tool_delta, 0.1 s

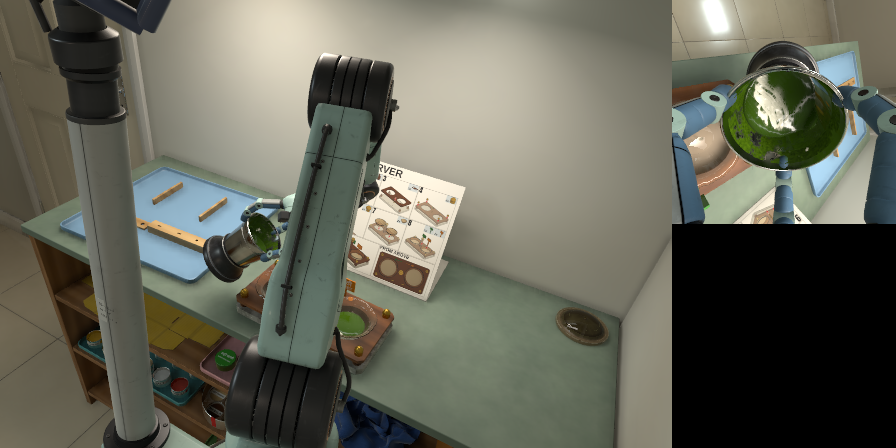R -114 630 862, -76 64 8, -23 -38 90, 93, tips 0 -54 146, 47 29 147, -47 27 147. Base. Camera 831, 4 56 83, 100 -7 0

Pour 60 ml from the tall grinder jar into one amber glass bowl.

R494497490490517500485t500532494i458474486m543477486
